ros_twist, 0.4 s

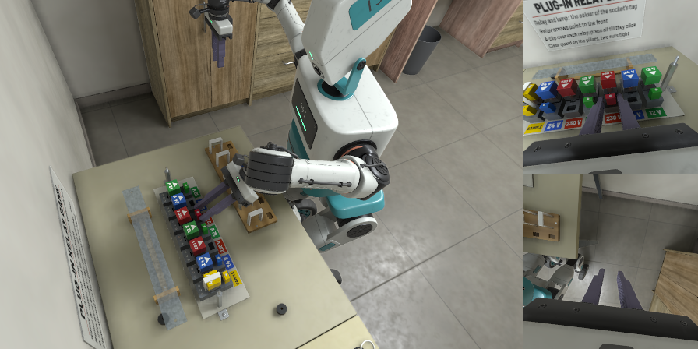R 334 -390 193, 0 0 -100, 25 -97 0, 31. L 456 144 56, 80 21 -56, 26 -97 0, 31. Base. Camera 478 678 952, -20 -57 -80, -97 21 10

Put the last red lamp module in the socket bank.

right_twist: {linear: {x: 0.000, y: 0.000, z: 0.000}, angular: {x: 0.00, y: 0.00, z: 0.00}}
right_gripper: {position: 0.031}
left_twist: {linear: {x: -0.010, y: -0.007, z: 0.080}, angular: {x: -0.03, y: 0.06, z: 0.00}}
left_gripper: {position: 0.036}
cmd_vel: {linear: {x: 0.000, y: 0.000}, angular: {z: 0.000}}
